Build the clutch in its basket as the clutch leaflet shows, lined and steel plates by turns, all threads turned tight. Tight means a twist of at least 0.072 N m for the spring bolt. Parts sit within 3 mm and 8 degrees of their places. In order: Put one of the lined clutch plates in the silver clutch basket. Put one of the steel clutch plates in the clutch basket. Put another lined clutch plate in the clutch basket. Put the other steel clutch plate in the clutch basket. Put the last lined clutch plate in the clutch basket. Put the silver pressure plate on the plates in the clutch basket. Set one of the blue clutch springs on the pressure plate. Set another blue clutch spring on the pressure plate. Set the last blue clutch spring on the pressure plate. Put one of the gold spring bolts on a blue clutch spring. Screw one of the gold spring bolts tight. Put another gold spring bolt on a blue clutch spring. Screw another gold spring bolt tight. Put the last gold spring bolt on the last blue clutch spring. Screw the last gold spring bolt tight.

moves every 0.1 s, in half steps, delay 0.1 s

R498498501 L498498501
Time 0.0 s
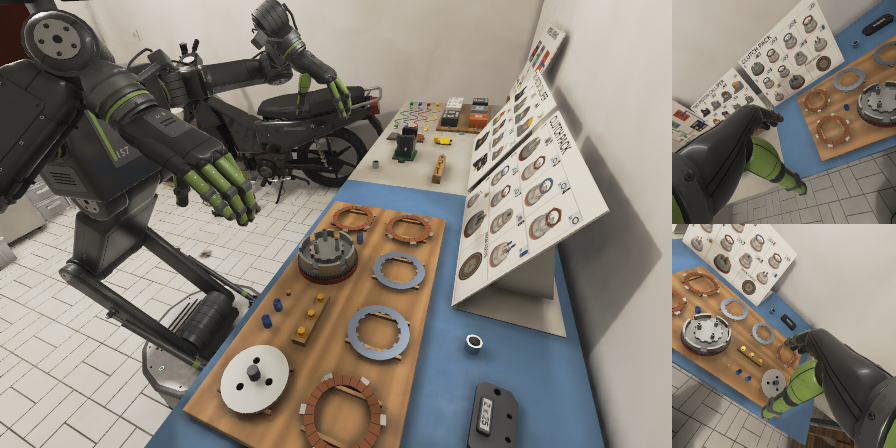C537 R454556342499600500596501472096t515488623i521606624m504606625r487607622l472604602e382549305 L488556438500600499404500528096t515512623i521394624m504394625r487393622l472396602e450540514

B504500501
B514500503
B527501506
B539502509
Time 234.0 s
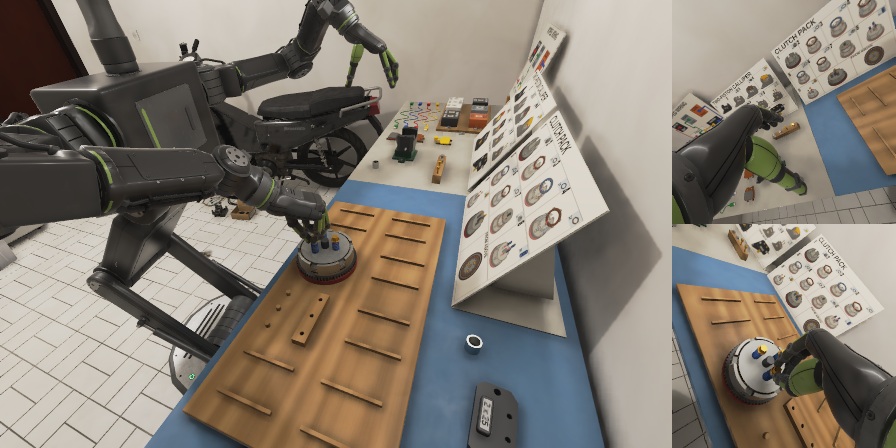C537 R482599372511599502596489525000t516537624i523557626m505545622r490543556l478542551e418525302 L521547465500600500403500524096t515512623i521394624m504394625r487393622l472396602e465539528

R501506497
hold
hold
Rt503515494
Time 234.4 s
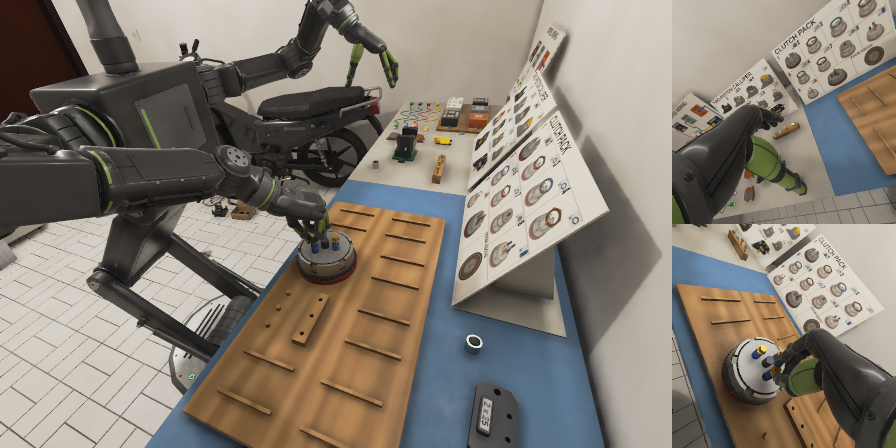C537 R482599372511599503596489525000t517537624i523557626m505545622r490543556l478542551e419525302 L521547465500600500403500523096t515512623i521394624m504394625r487393622l472396602e465539528

hold
R499504498
R499502498
hold
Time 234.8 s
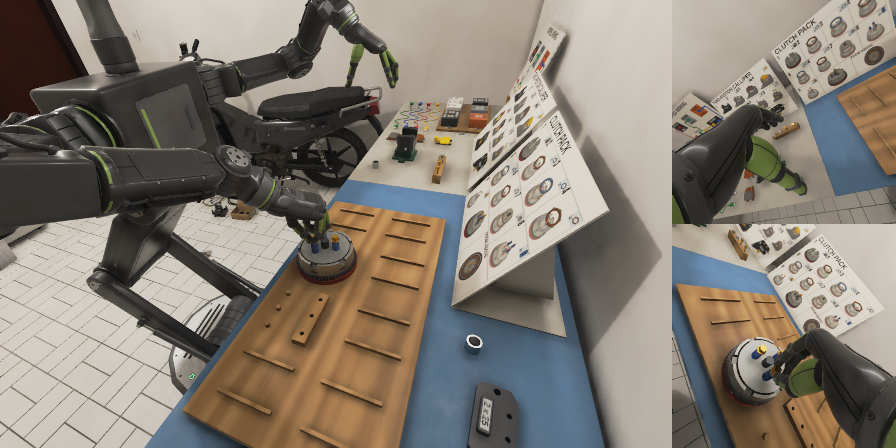C537 R482599372510599503596489525000t516537624i523557626m505545622r490543556l478542551e419525302 L521547465500600500403500523096t515512623i521394624m504394625r487393622l472396602e465539528

R499502496
hold
R497502495
R495504496
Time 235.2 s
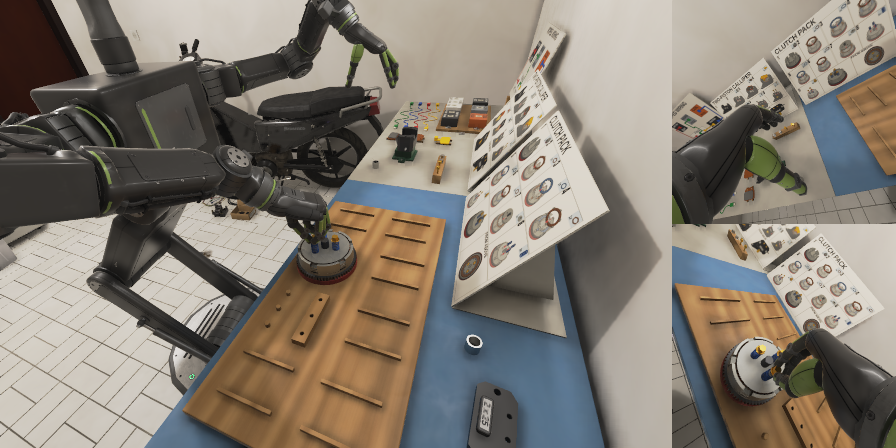C537 R482599372510599503596489525000t516537624i523557626m505545622r490543556l478542551e418525302 L521547465500600500403500524096t515512623i521394624m504394625r487393622l472396602e465539528

R494504499t503514495
hold
R496504501
hold
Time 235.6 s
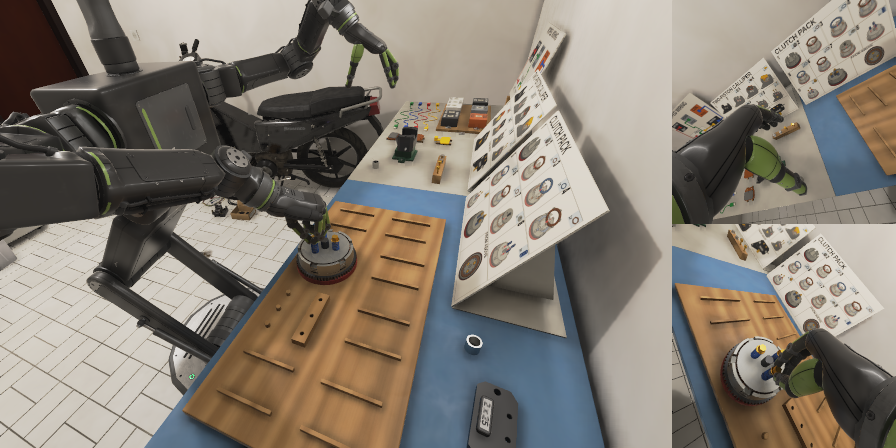C537 R482599372511599503596489524000t516537624i523557626m505545622r490543556l478542551e418525301 L521547465500600500403500523096t515512623i521394624m504394625r487393622l472396602e465539528

R494506499
hold
Rt502514496i498485495
R496504498
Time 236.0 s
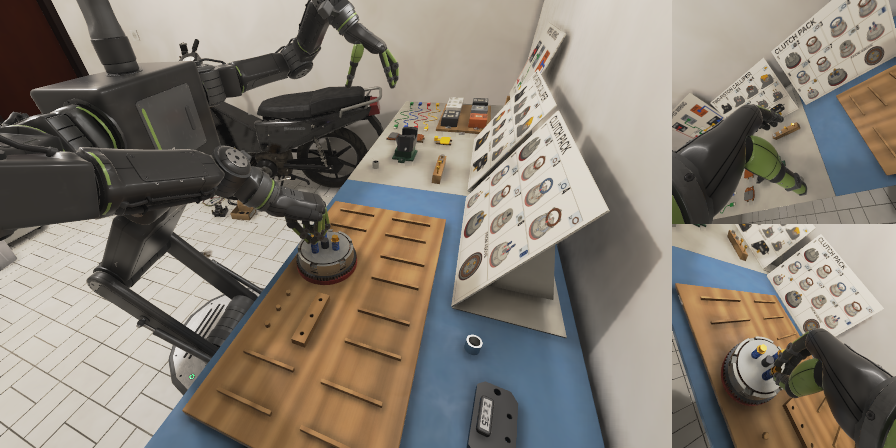C537 R482599372511599503596489525000t516537623i523557626m505545622r490543556l478542551e418525301 L521547465500600500403500523096t515512623i521394624m504394625r487393622l472396602e465539528

hold
R493504497i496484493
R494504499
R496504501
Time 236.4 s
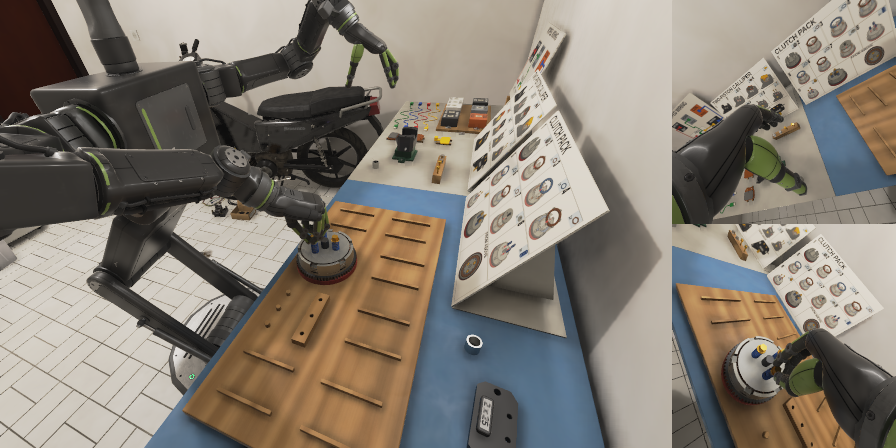C537 R482599372511599503596489525000t515537624i525556627m505545622r490543556l478542551e418525301 L521547465500600500403500523096t515512623i521394624m504394625r487393622l472396602e465539528

R497502502
R497502502
R501502502t505514495
hold
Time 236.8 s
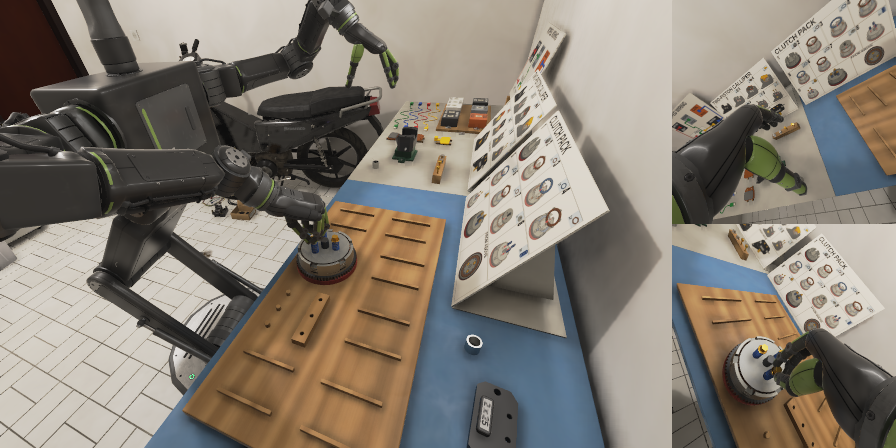C537 R482599373510599502596489524000t514537624i525556626m505545622r490543556l478542551e418525302 L521547465500600500403500523096t515512623i521394624m504394625r487393622l472396602e465539528

R502498499
R501500497
hold
hold
R499500498499546503500e537498523
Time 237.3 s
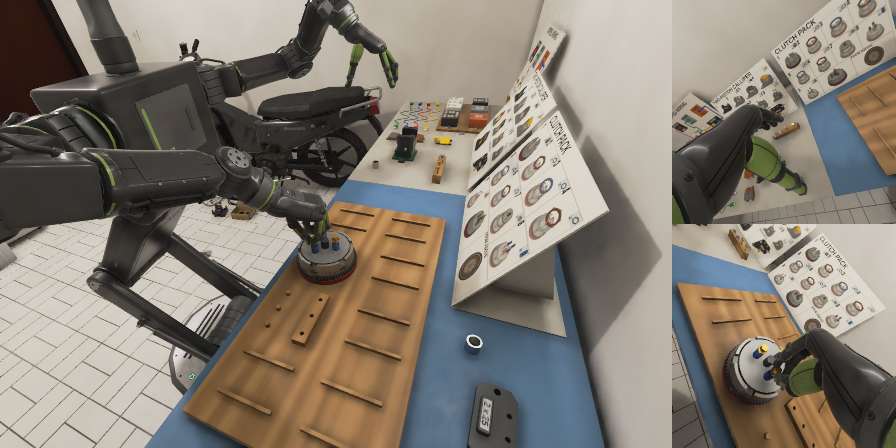C537 R482599373510599502596489525000t515537624i525555626m505545622r490543556l478542551e419525302 L521547465500600500403500524096t515512623i521394624m504394625r487393622l472396602e465539528

R499500498502592506500
R497500499502614506500e598498578
R497500499502618506500t506515494
R496500501503618505500
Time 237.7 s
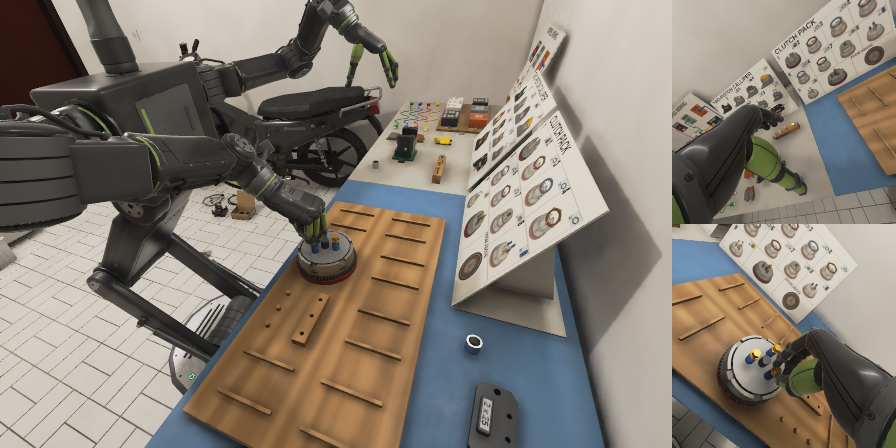C537 R482599372507600499596493472000t515536624i525555626m505545622r490543556l478542551e432525311 L521547465500600500403500523096t515512623i521394624m504394625r487393622l472396602e465539528

R496500501504618507500e570506590
R496500501506618506500e553474590
R494500502507618503500e538458585
R494500502503620501500
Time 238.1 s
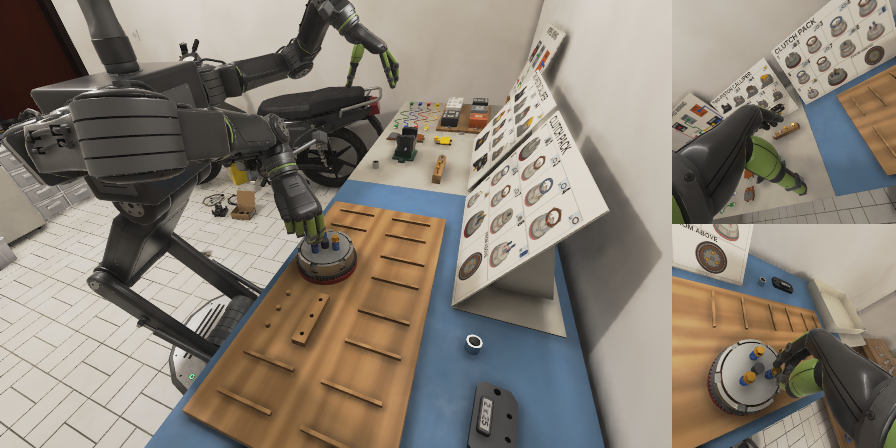C537 R481599373501600499540499408000t515536624i525555626m505544622r490543556l478542551e446524330 L521547465500600500403500523096t515512623i521394624m504394625r487393622l472396602e465539528

R497500502503620501500e525516544
R497500502503616501500
R497500502503616501500t507516495
R498502501503618501500
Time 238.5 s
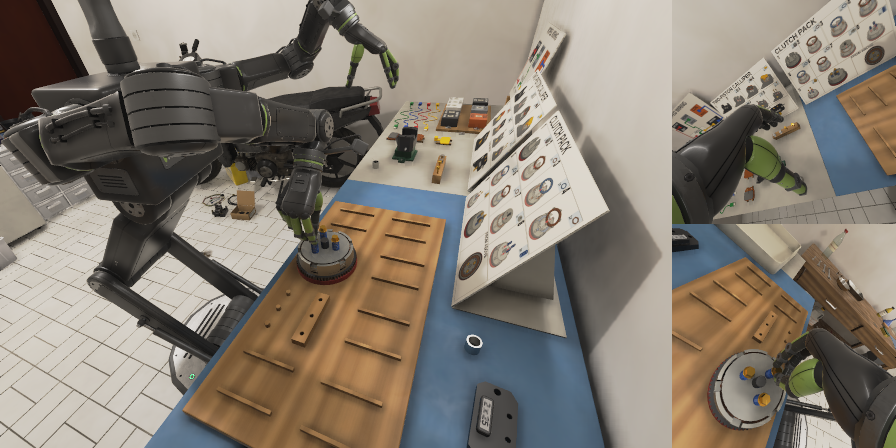C537 R481599374501600500455500411000t515536624i525555626m505544622r490543556l478542551e451525340 L521547465500600500403500523096t515512623i521394624m504394625r487393622l472396602e465539528

R498502501503618501500
R500502500502616499500e492520474
R499502498502616499500
R501502497502618499500
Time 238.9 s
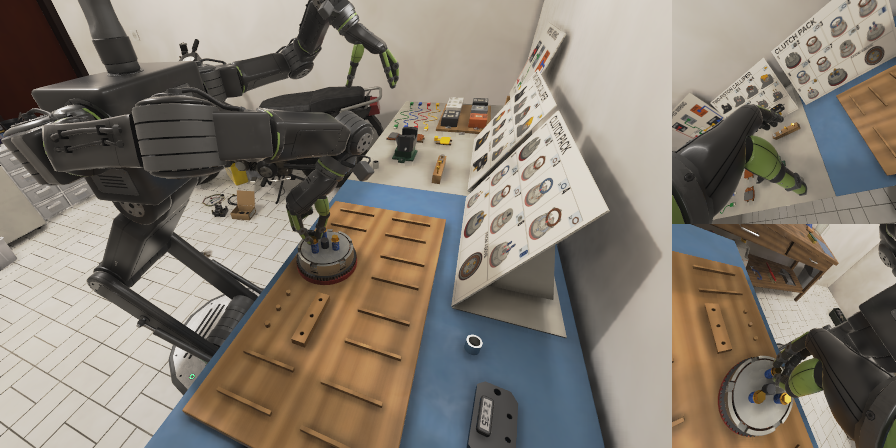C537 R481599375500600499403500477000t516535624i525554626m505544622r490543556l478542551e452530337 L521547465500600500403500524096t515512623i521394624m504394625r487393622l472396602e465539528

R501502497504618499500
R499502496503618498500
R501502494502618499500
R500502493502618499500t508517494
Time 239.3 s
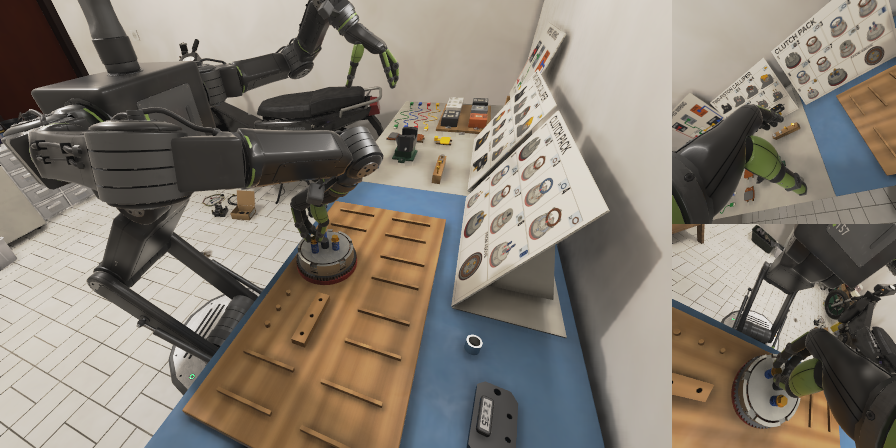C537 R482599375500600499420501560000t515535624i525554625m505544622r490543556l478542551e444532323 L521547465500600500403500524096t515512623i521394624m504394625r487393622l472396602e465539528

R500502493503618498500
R498502494502618496500
R497502492502612496500
R497500495503572498500
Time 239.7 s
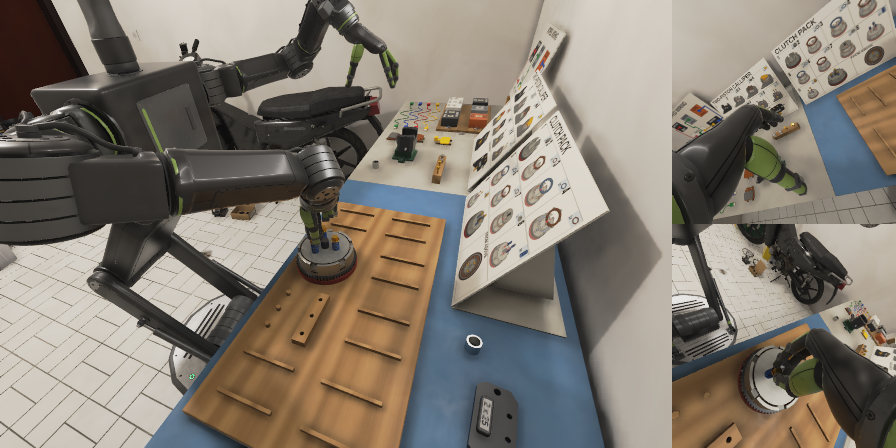C537 R483599374499600499495501600000t515536624i525555626m505544622r490543556l478542551e429529308 L521547465500600499403500524096t515512623i521394624m504394625r487393622l472396602e465539528

R496500498503528498500
hold
hold
R496500501499498498500t507513496i496488496
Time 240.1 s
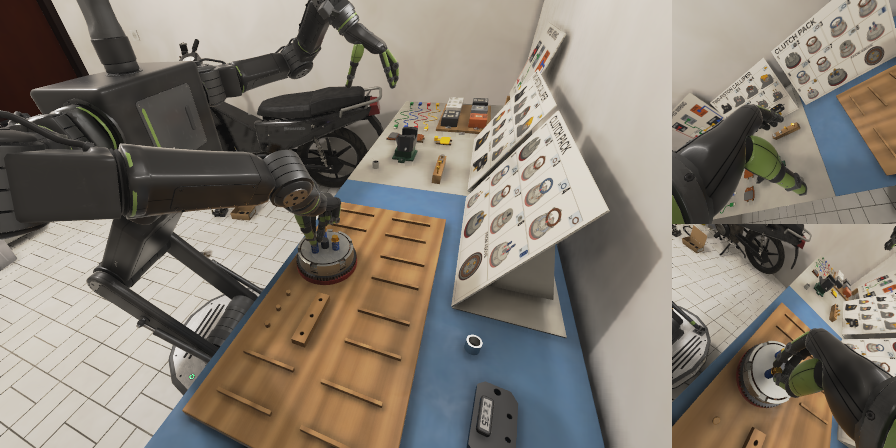C537 R483600374499600501528500596000t516536624i525555626m505544622r490543556l478542551e424525305 L521547465500600500403500523096t515512623i521394624m504394625r487393622l472396602e465539528

Rt503505499i498496499
Rt500499500i500501500m500501500
R496502498t500497499i501503499m500503500
Rt500496499i501505499m500506500
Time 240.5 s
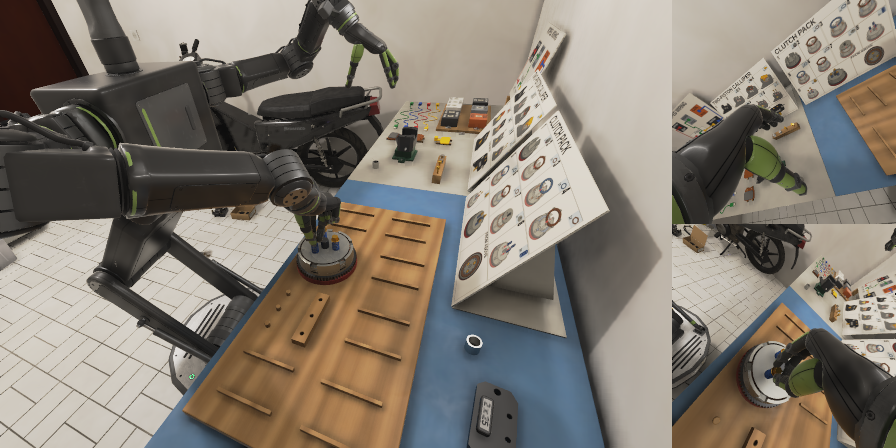C537 R483599374500600500527500596001t515535624i525556626m505544621r490543556l478542551e424525305 L521547465500600500403500524096t515512623i521394624m504394625r487393622l472396602e465539528

Rt500490500i501511499m500516502r500499502l500499501
Rt500494500i500510499m501516503r500498506l501498505
Rt500498501i498505500m501513503r500499504l500499504
Ri498500501r500497504l500499503
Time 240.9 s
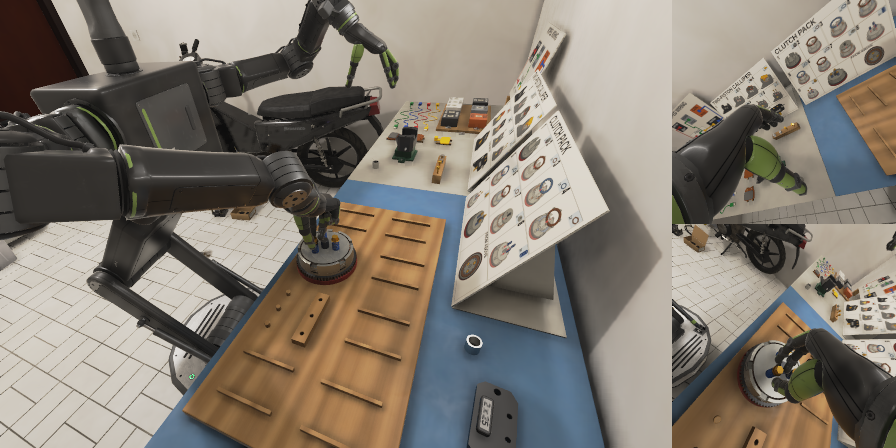C537 R482600373500600500527500596021t515527624i526566625m506559623r490542558l478540553e424525305 L521547465500600500403500523096t515512623i521394624m504394625r487393622l472396602e465539528

R498496501m500503501r500498504l501498503
R498496501500496500500t500501500
R497498499497458499500i500499500l501499502
R497500499497416499500r500501502l500500501
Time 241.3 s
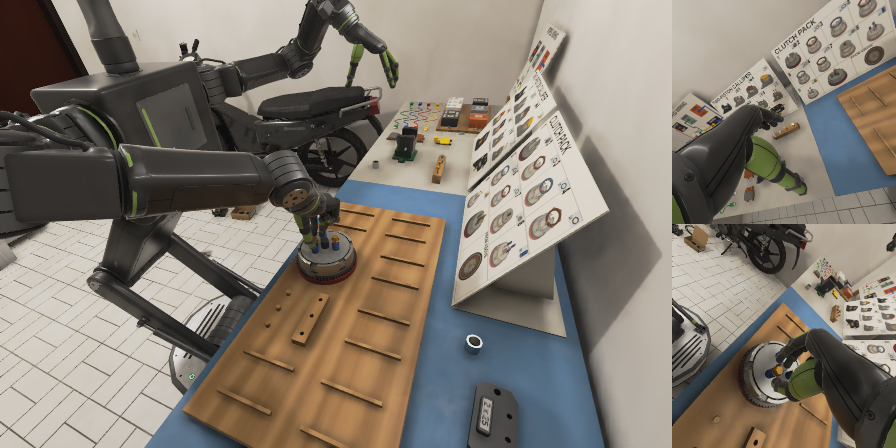C537 R482600374500600500526500597023t515528625i524566626m506565625r490539564l479538557e424525305 L521547465500600500403500523096t515512623i521394624m504394625r487393622l472396602e465539528

R498500501498392501500l500501501
R498498501499384503500
R496498501498382501500l500501501e575516575
R494498502498382501500
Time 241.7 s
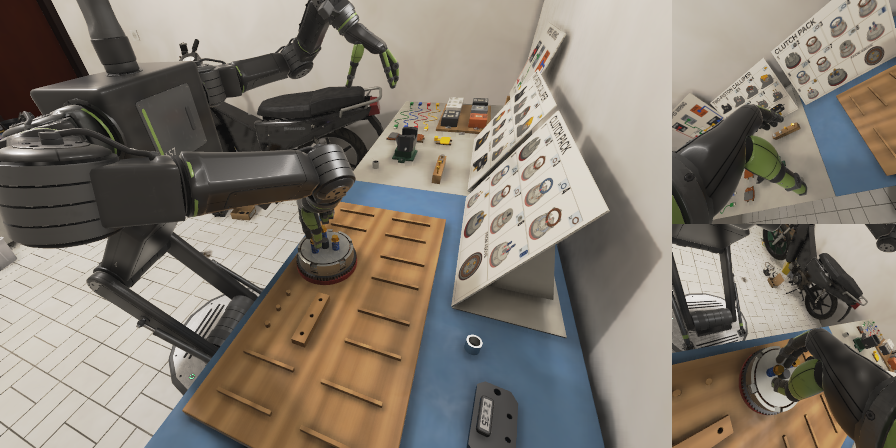C537 R482600373500600500455500589022t515528625i524566626m506565625r490540565l479539559e436533314 L521547465500600500403500523096t515512623i521394624m504394625r487393622l472396602e465539528

R494498502498382501500
R496496501498382501500
R494496499497382499500e537486569
R496498501497382499500e529464568
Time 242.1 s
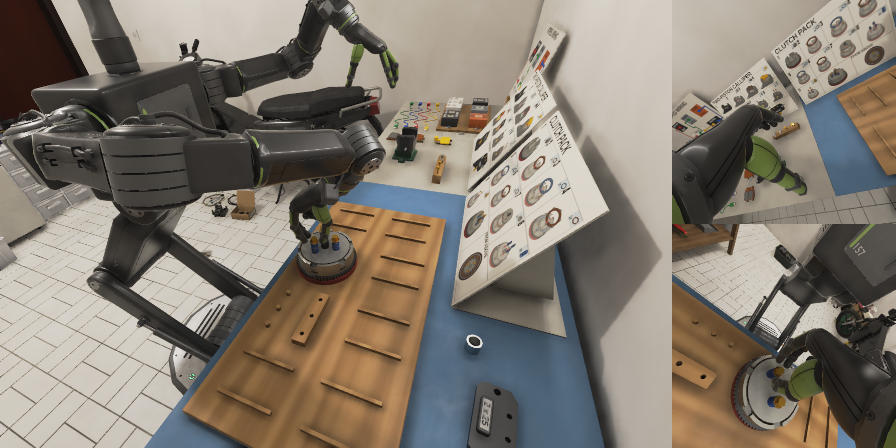C537 R482600374500600501403500523022t515528625i524566626m506565625r490540566l478539559e448534330 L521547465500600500403500523096t515512623i521394624m504394625r487393622l472396602e465539528

R497498499497382499500
R498498497497382499500
R496498498497382499500e502470521
R496496498497384499500
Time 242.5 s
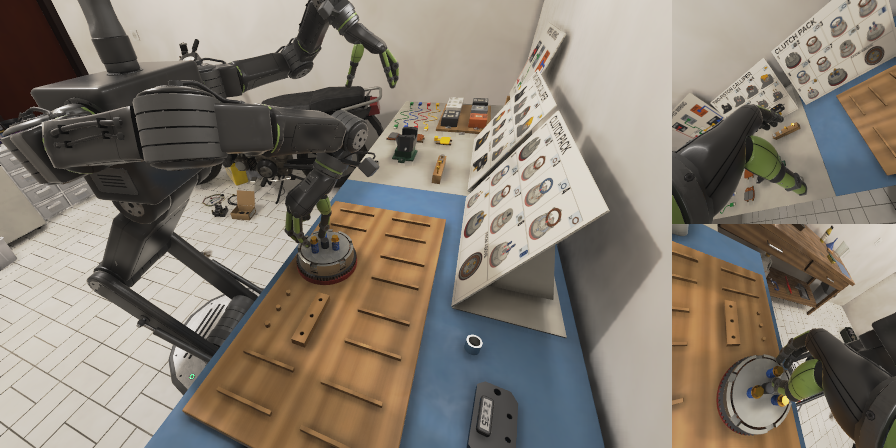C537 R481600374500600501420500440022t515528625i524566626m506565625r490540566l478539559e452528340 L521547465500600500403500524096t515512623i521394624m504394625r487393622l472396602e465539528

R496496498497384499500
R497498499499384498500
R499498498499384498500
R498498497498384501500
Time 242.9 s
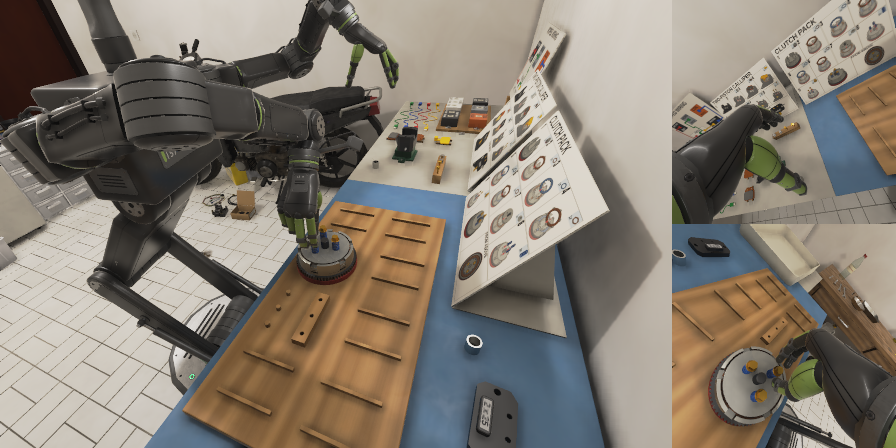C537 R481600374500600500495500400022t515528625i524566626m506565625r490540566l478539559e450521338 L521547465500600500403500523096t515512623i521394624m504394625r487393622l472396602e465539528

R496498498498384501500
R498498497499384498500
R499498498499384498500
R499498498500384500500
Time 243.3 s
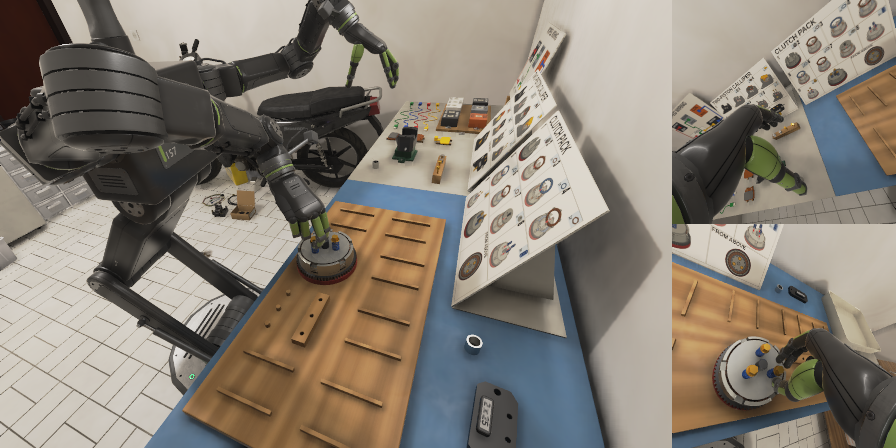C537 R481600373500600500573500432022t515528625i524566626m506565625r490540566l478539559e441517326 L521547465500600499403500524096t515512623i521394624m504394625r487393622l472396602e465539528

R498496497500386500500
R498498497500388500500e422498434
R499496496501422497500
R502496496501468497500
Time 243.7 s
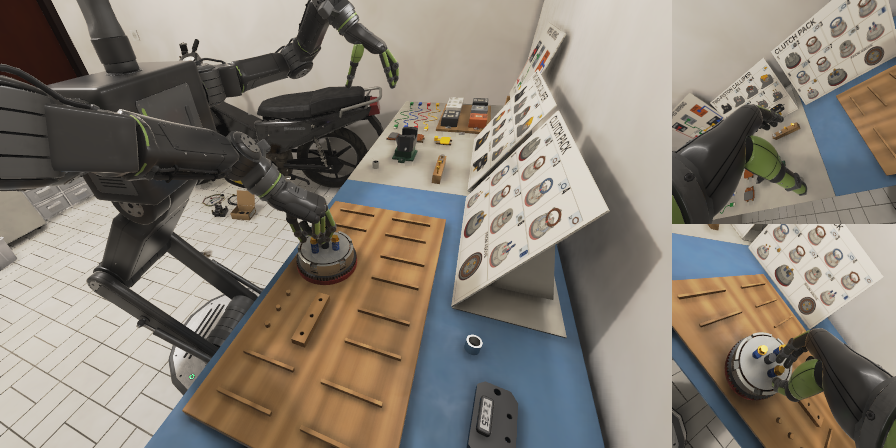C537 R481600373499600499599501510022t515528625i524566626m506565625r490540566l478539559e426516309 L521547465500600500403500523096t515512623i521394624m504394625r487393622l472396602e465539528

R502498499502494499500
hold
Rt500503500i500497500m500498500
Rt500506500i500494500m500495500
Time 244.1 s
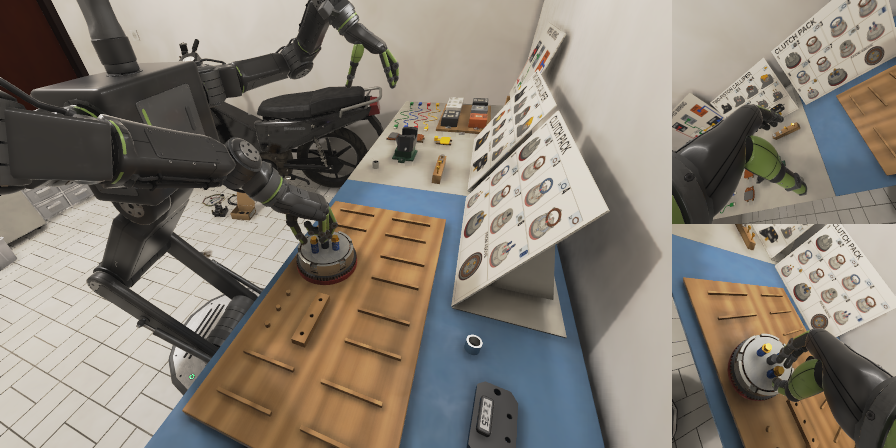C537 R481600373501600500597500525022t515528625i524566626m506565625r490540566l478539559e423516307 L521547465500600500403500523096t515512623i521394624m504394625r487393622l472396602e465539528

Ri500494500
Rt500505500i500494500m500495500
Rt500505500i500494500m500495500
Rt500505500i500493500m500495500
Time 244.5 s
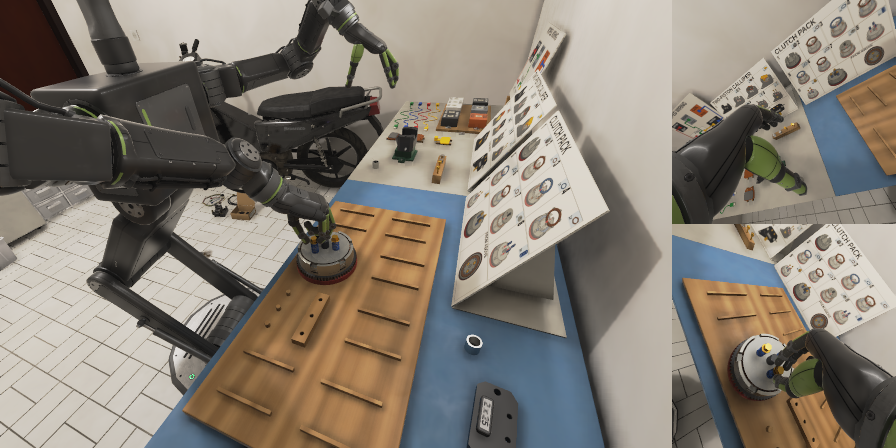C537 R481600373501600500597499525011t515534625i524559626m506560625r490540566l478539559e423516307 L521547465500600500403500524096t515512623i521394624m504394625r487393622l472396602e465539528

Rt500500499i499498499m500495500
R497498499t500506498i499495498m500498499
Rt501513495i498493497m500496497r500500498l501500498
Rt502519493i498490496m500494496r500500497
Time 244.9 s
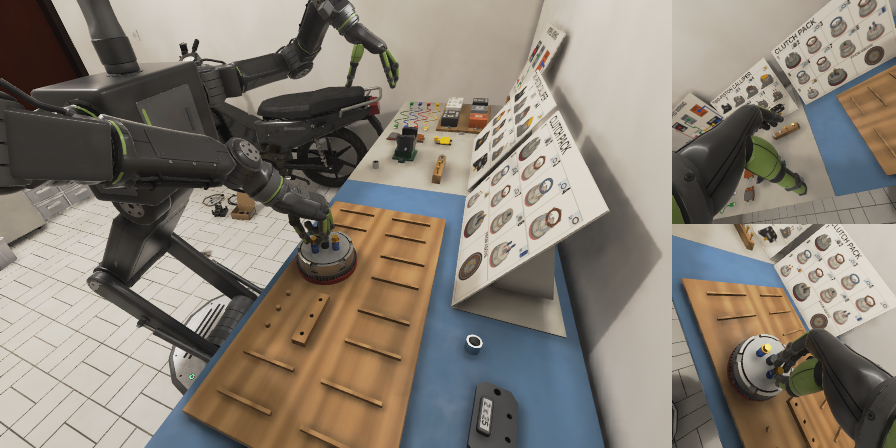C537 R482600373501600500597500525006t515535624i524557626m506557626r490540566l478539559e423516307 L521547465500600500403500523096t515512623i521394624m504394625r487393622l472396602e465539528

Rm500493496r500500497l501501497
R497498499500532500500i497489496m499492496r500500497
R497498499501578502500t503516494r500500497l501500498
R498498501501606502500t503511497i498492497m500494497r500500497l500500498e573498562
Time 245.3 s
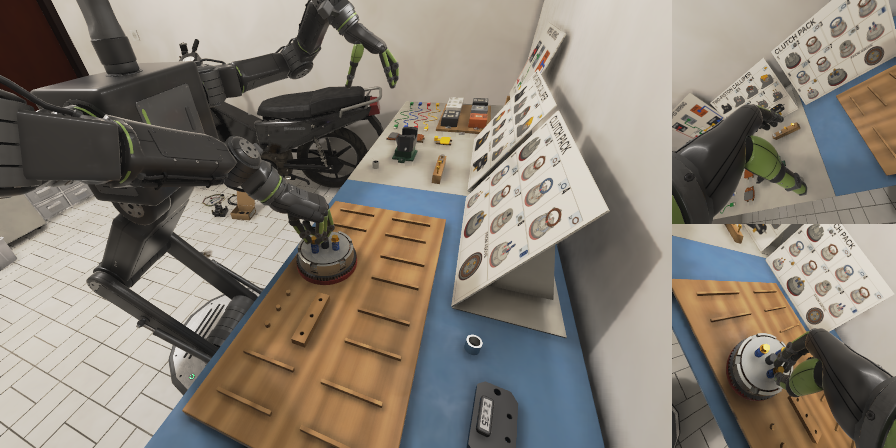C537 R481600373500600500600500508004t514537624i524557626m506557625r490540562l479540556e424517308 L521547465500600500403500523096t515512623i521394624m504394625r487393622l472396602e465539528

R498498501500614500500t503512496i498490496r500500497l500500498
R498498501500618500500t503515495r500501497l500500498
R498498501500618500500t503517494i497490497m499493496l500501498e569510584
R497498499500618500500i497491497r500501498l500501498
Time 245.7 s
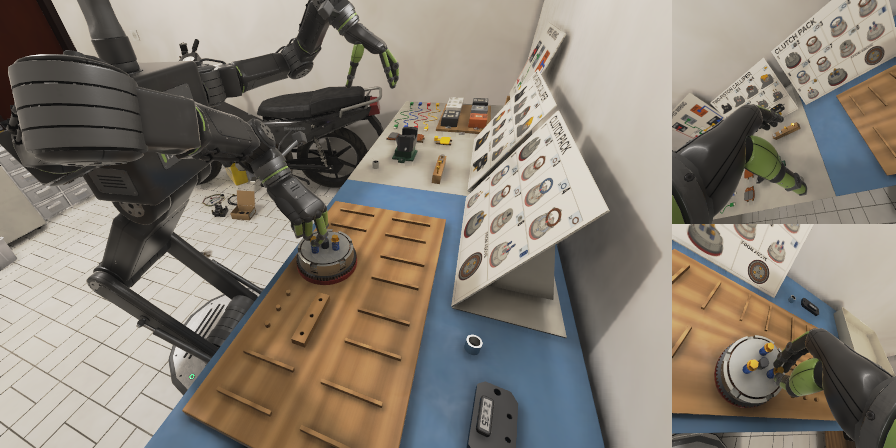C537 R481600373500600500572500430005t514537624i525556625m507557625r490541558l479540553e440518323 L521547465500600500403500523096t515512623i521394624m504394625r487393622l472396602e465539528

R497498499500618500500t504517494r500501498
R496500498501618502500i498490496l500501499e534508561
R496500498503616501500
R496498498502616499500r499502499e520520533
